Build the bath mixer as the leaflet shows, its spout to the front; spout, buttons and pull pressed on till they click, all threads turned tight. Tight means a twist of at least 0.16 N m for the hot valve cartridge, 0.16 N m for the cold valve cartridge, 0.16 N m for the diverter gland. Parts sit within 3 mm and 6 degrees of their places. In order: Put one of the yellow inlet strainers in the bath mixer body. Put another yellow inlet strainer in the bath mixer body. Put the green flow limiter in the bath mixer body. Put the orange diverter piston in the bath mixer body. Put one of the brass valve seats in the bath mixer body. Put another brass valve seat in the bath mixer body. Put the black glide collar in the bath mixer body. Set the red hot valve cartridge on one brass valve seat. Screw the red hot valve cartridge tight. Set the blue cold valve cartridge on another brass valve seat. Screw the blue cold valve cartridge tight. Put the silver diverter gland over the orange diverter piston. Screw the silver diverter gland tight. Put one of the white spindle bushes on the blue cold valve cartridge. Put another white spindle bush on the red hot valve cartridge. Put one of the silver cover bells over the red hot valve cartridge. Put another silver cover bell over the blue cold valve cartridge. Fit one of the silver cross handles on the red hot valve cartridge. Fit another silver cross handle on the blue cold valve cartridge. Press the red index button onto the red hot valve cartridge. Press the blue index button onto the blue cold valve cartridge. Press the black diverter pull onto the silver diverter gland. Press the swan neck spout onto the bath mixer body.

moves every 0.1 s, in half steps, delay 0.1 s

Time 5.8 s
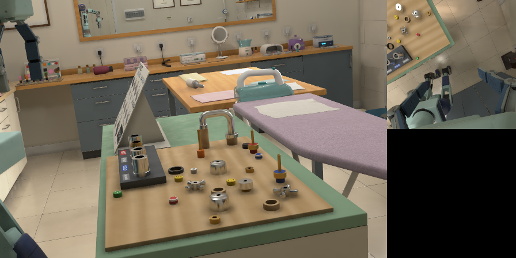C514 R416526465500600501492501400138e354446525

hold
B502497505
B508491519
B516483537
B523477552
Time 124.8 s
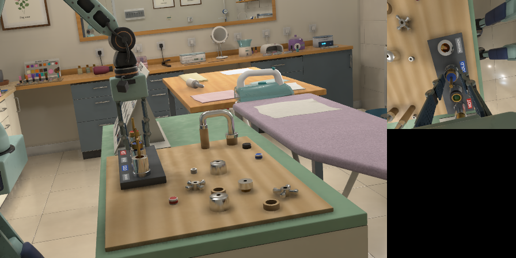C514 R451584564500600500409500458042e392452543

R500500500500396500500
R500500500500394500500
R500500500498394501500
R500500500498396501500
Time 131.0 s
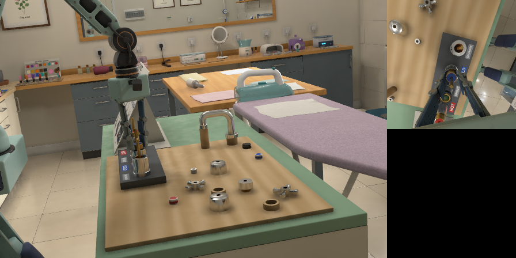C514 R451584564500600500411500454031e393452542

R500498500502604499500
R500498500502604499500
R500498500502604499500
R501498502500606500500
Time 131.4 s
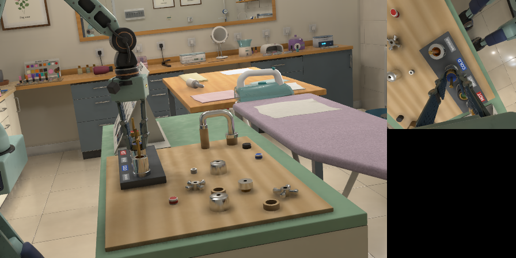C514 R451584563500600500404500529031e391452545

R501498502500606500500
R501498502500606500500
R500500500500598500500e485506531
R500498500500562500500
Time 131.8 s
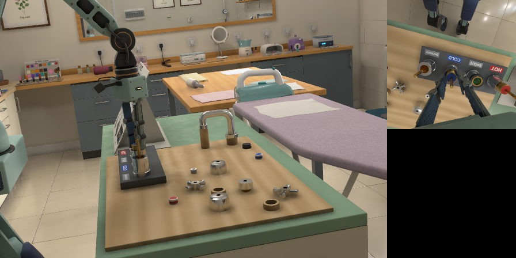C514 R451584564500600500453500588031e389453550

hold
R500498500500504500500
hold
hold
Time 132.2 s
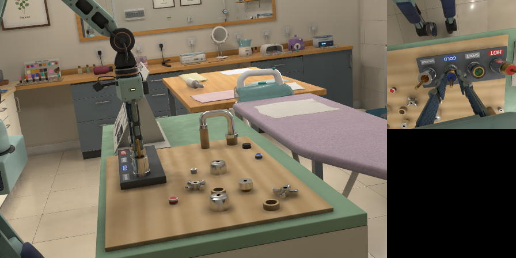C514 R451584564500600500470500595031e388453552

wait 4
R500496500
hold
hold
R500496500500500500511
hold
hold
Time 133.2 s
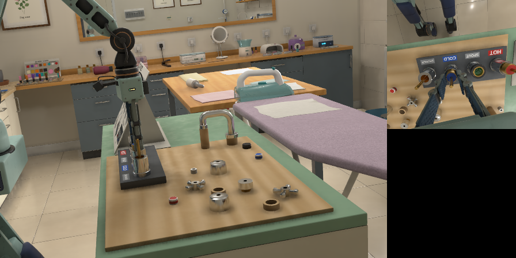C514 R451583564500600500470500595040e388453551

hold
R500502500500476500500
R500502500500434500500
R500500500500404500500
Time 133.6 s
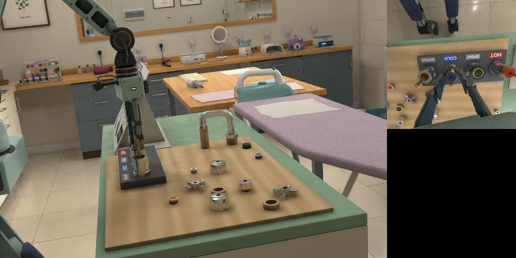C514 R451584564500600500450500586042e389453550

R500500500500396500500
R500500500499396498500
R500500500499394498500
R500500500500396500500
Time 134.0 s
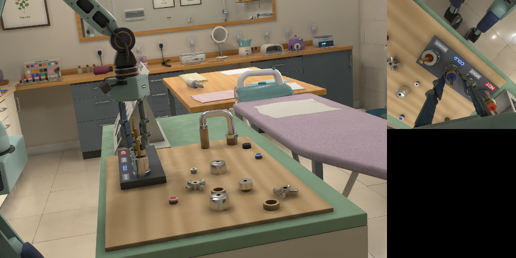C514 R451584564501600500403501525042e390452546

R500500500500396500500
R500500500500394500500
R500500500498396501500
R500498500498396501500
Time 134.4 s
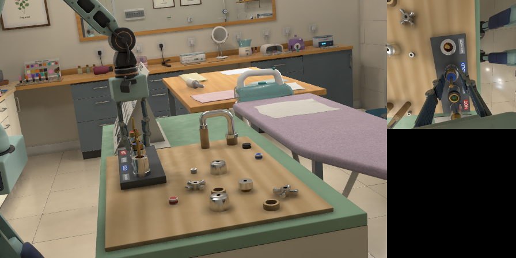C514 R451584564500600500414500449042e392452542

R500500500500396500500
R500500500500396500500
R500500500500396500500
R500500500500396500500
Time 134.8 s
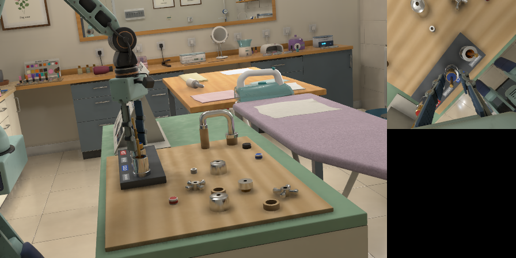C514 R451584564500600500474500403042e394452539

R499500498500394500500
R500500500498394501500
R500500500498394501500
R500500500500394500500
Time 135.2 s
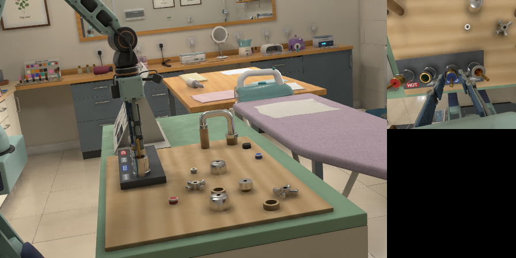C514 R451584564499600500551500414042e395452536

R500500500500398500500
R500500500499396498500
R500500500499396498500
R500500500500396500500
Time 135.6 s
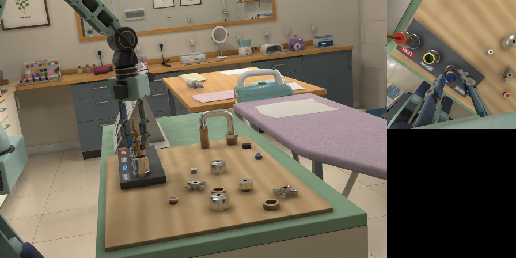C514 R451584564500600500597500475042e396452533

R500500500500396500500
R500500500500394500500
R500500500498396501500
R500500500498396501500
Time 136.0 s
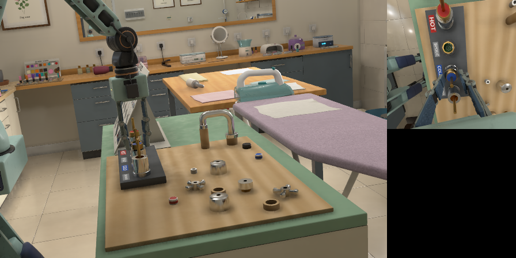C514 R451583564500600500587500550042e398452529

R500502500500394500500
R500502500500396500500
R500500500500396500500
R500500500500394500500
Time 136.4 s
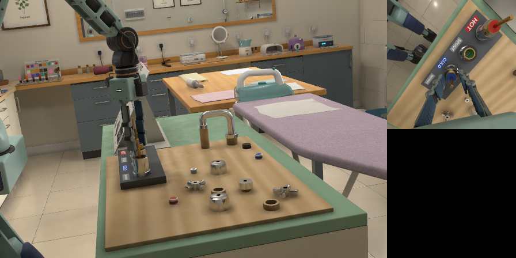C514 R451584564500600500526500597042e401453525

R499500498500394500500
R500500500500396500500
R500500500500396500500
R500500500500420500500e519510464
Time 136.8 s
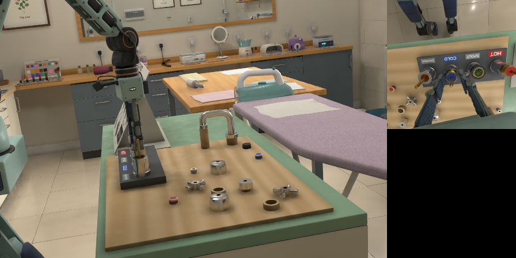C514 R451584564500600500449500586042e403454520

R500500500500462500500
hold
hold
R498500501500500500479
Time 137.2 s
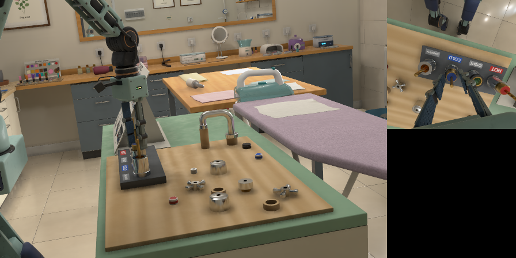C514 R451583564500600500435500576042e405455517

hold
hold
hold
hold
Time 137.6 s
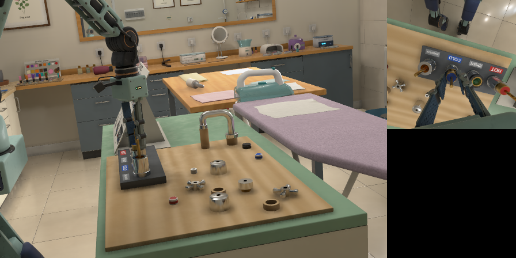C514 R451583563500600500435500576031e405455517

hold
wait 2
R500500500500546500500e504502495
R500502500500592500500
R500502500502608499500
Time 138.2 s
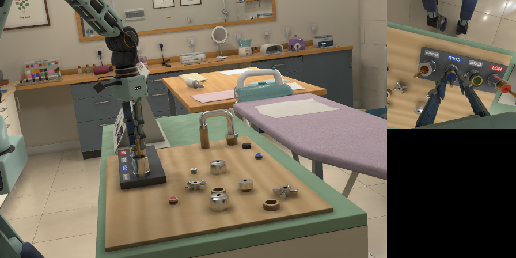C514 R451584564500600500455500589031e405455517

R500502500502608499500
R500500500500608500500
R500500500501610502500
R500500500502608499500
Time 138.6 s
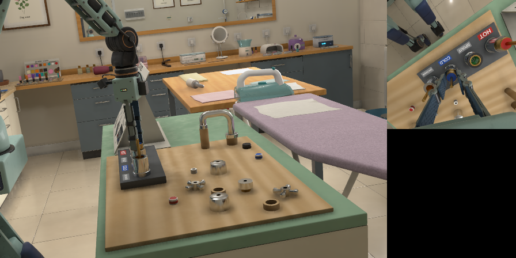C514 R451584564500600500533500594031e402453523

R500500500502610499500
R500500500502610499500
R500500500502610499500
R500500500500608500500
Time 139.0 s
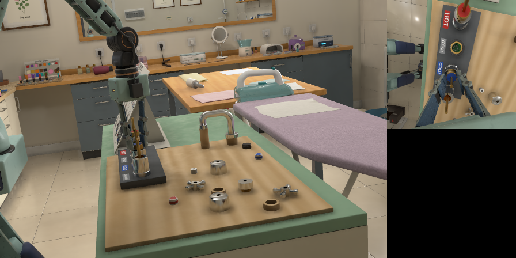C514 R451584564500600500592500540031e399452528

R500500500500610500500
R500500500502610499500
R500500500502610499500
R500500500500608500500
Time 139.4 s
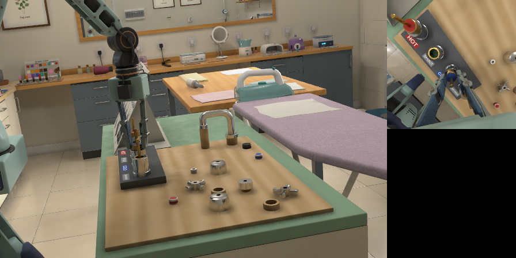C514 R451584564500600500592500461031e397452531

R500500500500610500500
R500500500500610500500
R500500500500610500500
R500500500500608500500
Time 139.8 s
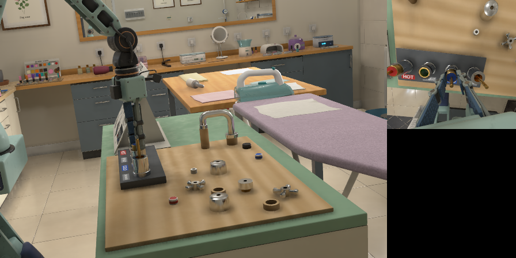C514 R451584564500600500534500406031e396451535

R500500500502610499500
R500500500502610499500
R500500500502610499500
R500500500502608499500
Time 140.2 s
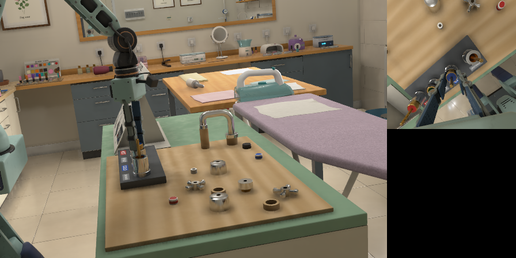C514 R451584564500600500455500411031e394451539

R500500500502608499500
R500500500502612499500
R500500500502608499500
R500500500502608499500
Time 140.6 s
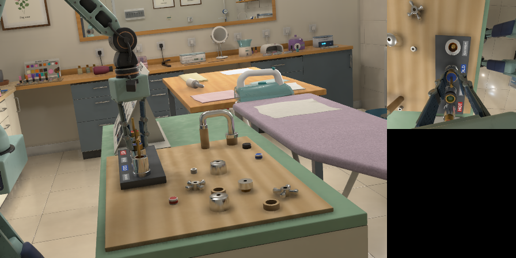C514 R451584563499600499404499472031e393452542

R500500500502610499500
R500500500502610499500
R501500502499610498500
R501500502499608498500
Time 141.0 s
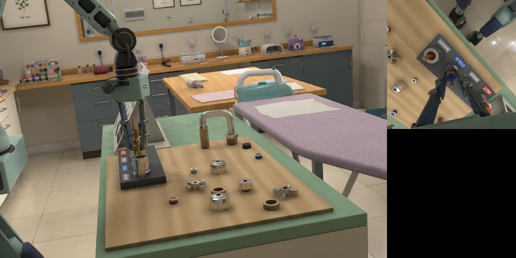C514 R451584563500600500414500551031e391452546

R501500502500602500500
R500500500502564499500
R500500500500524500500
hold
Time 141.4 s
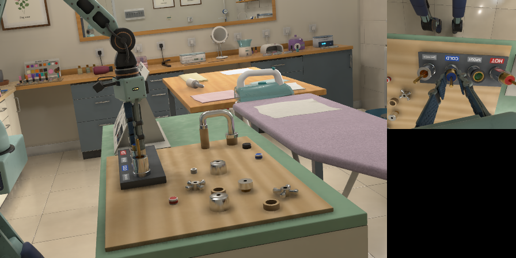C514 R451584564500600500455500589031e390452548

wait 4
R497502499
hold
hold
R497502499500502500513
hold
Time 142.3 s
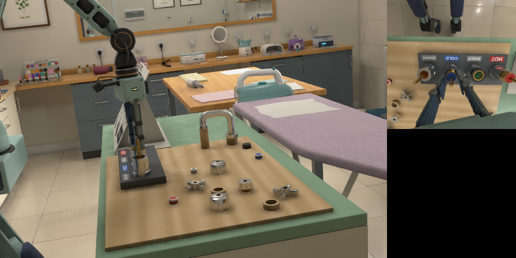C514 R451584564500600500456500590030e390452548

hold
hold
hold
hold
hold
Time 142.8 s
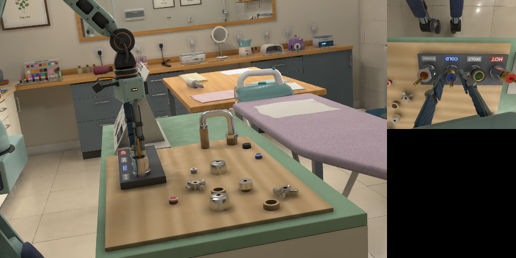C514 R450584564500600500457500590044e390452548

hold
R502480499500490500511
R502458499500474500500
R503440498500442500500
R508434493500410500500
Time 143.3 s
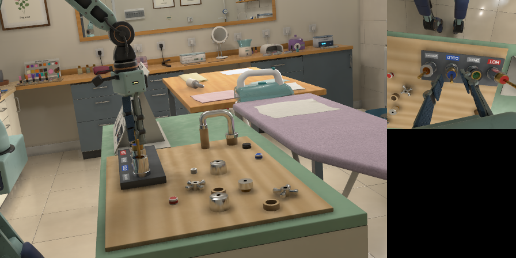C514 R451576563500600500437500578055e386450544

R521436484500396500500
R532442475498392501500
R546456467498390501500
R554474461498392501500
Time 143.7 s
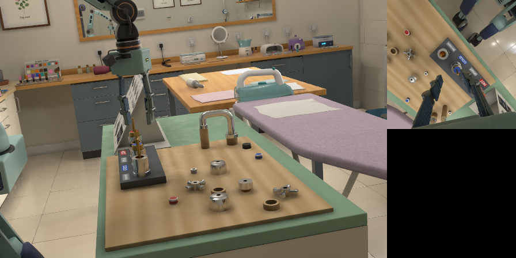C514 R458564558500600500400500509055e385448538

R556490457500394500500
R560498455499390498500
R560506455499390498500
R557512454498392501500
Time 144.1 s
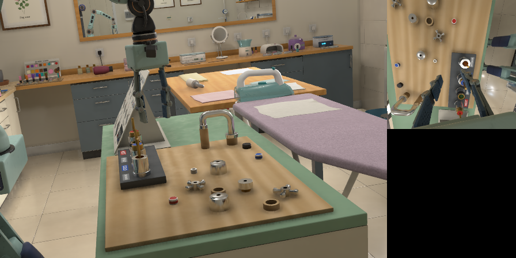C514 R470563549500600500425500434055e394451536

R557518454498392501500
R558522456499392498500
R556524457501392497500
R556524457499390498500
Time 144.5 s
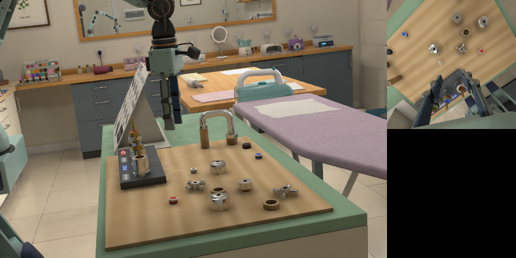C514 R483567540499600500495500400055e406456533

R556526457499392498500
R557528459499390498500
R554530458499390498500
R553532459499390498500
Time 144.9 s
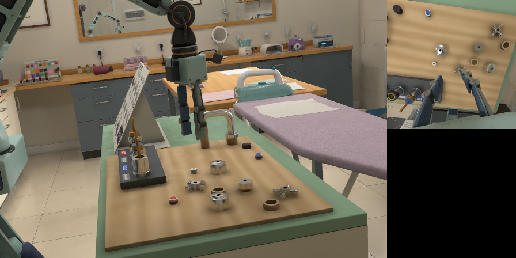C514 R495573531500600500570500428055e417463526

R551534460500392500500
R553536459500392500500
R554536461499392498500
R552536462499392498500
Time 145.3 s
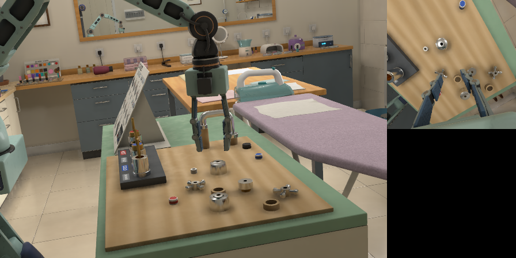C514 R506581522499600500600501501055e428473516

R550538463499392498500
R549540461499394498500
R541536468499412498500
R532530475499436498500
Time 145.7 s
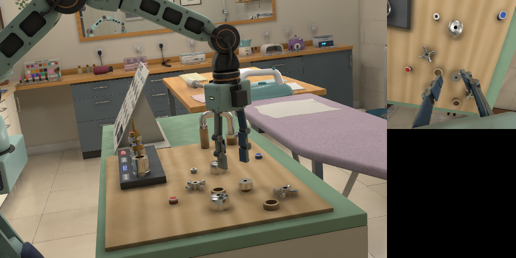C514 R516589514499600500573501569055e436485508

R523524485501464497500
R515518489
R506508494
hold
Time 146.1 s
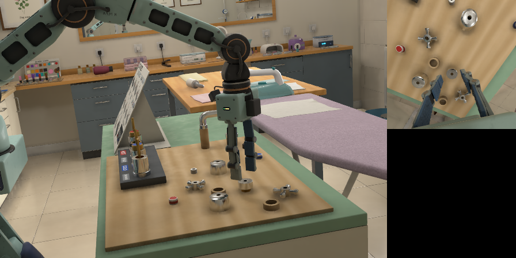C514 R520593512500600500561500579055e439489505

R500500500
hold
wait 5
R501512502
R502522503
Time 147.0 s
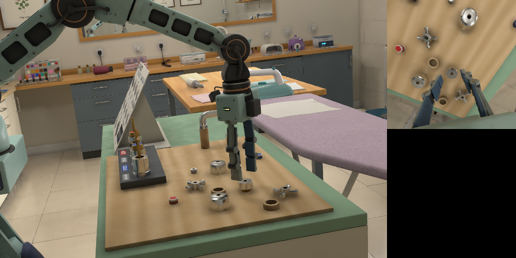C514 R520593512501600500561500579055e439490505

R501524502
R500518500
R500518500
R500518500
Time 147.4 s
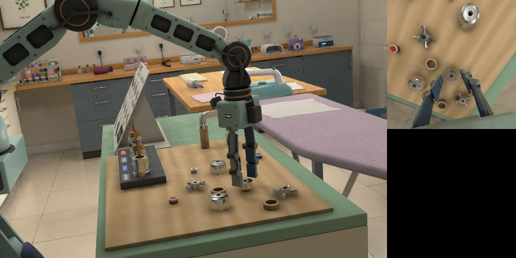C514 R520598512500600500561500579055e440492505

hold
hold
R500500500
R500500500500500500471
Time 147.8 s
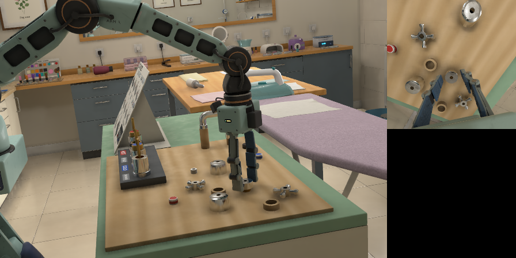C514 R520599512500600500561500579055e440492505

hold
hold
hold
hold
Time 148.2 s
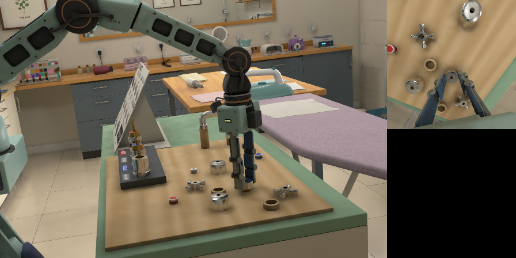C514 R520600512500600500561500579035e440492505

hold
hold
hold
R488484507500498500500
R472466516500496500500
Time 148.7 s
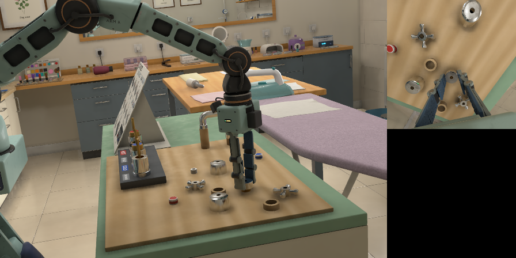C514 R520599512500600500561500579035e440491505

R448450527500492500500
R430444535501488502500
R419442539499486503500
R419444539499486503500e438428521
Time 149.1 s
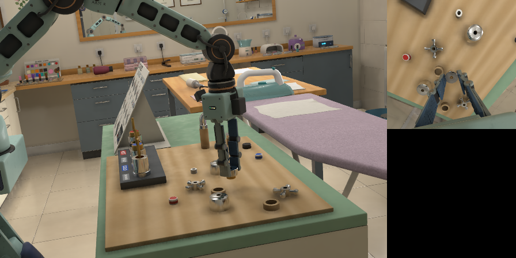C514 R508589518501600500555499583035e429475507

R416448542501486502500
R416450542501486502500
R415450541499486503500
R416450542499486503500
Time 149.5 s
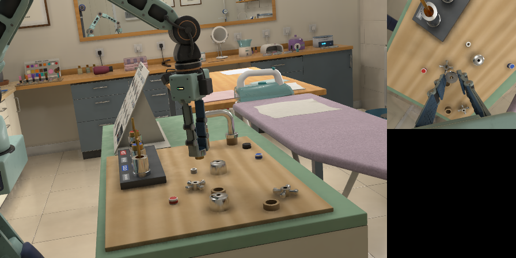C514 R489578527501600500546500589035e413461511

R413452544501486502500
R411456545501486502500
R411460545502486503500
R413466544500486504500
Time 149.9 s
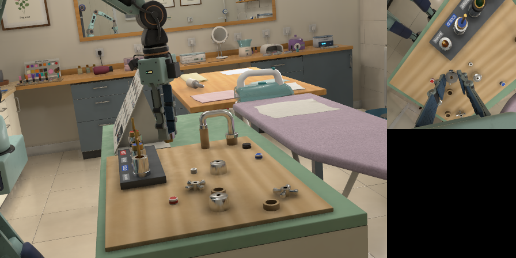C514 R471568536502600500537500593035e396451516

R425478537499490503500
R440492531501492502500
R463504520501494502500
R484512509
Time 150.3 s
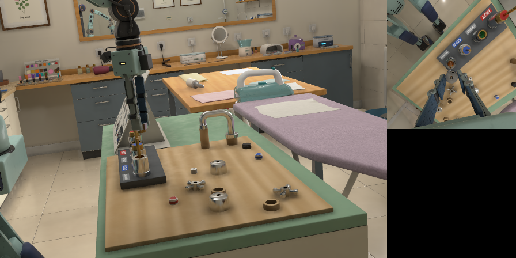C514 R455565544501600500530500595035e385447520

R496510505
R498504501
hold
hold
